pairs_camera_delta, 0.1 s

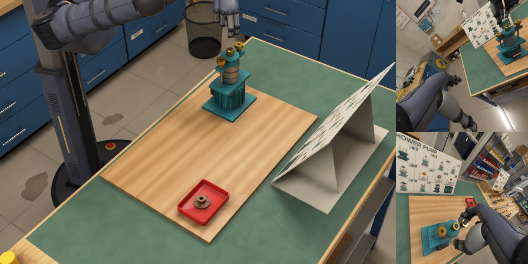R 104 -324 1700, 4 72 70, 13 69 -71, 42, tips 13 19 124, 24 75 125, 6 76 125, -10 40 63, -21 39 57. L 42 -598 1938, 3 71 70, -89 -30 34, 96, tips 15 12 123, 21 -106 124, 4 -106 125, -13 -107 122, -28 -104 102. Base. Camera 1261, -3 -71 -70

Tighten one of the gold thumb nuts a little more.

R: position x=-43 y=+6 z=-18 rotation rx=+0.0 ry=-5.1 rz=-4.4 grip=+26 thumb thumb_x=+1 thumb_y=-13 thumb_z=+0 index index_x=+0 index_y=+12 index_z=+0 middle middle_x=+0 middle_y=+12 middle_z=+0 ring ring_x=+0 ring_y=+0 ring_z=+2 little little_x=+0 little_y=+0 little_z=+2 | L: position x=-1 y=+0 z=-1 rotation rx=+0.1 ry=+0.0 rz=+0.0 | base forward=+0 left=+0 turn_left=+0.0
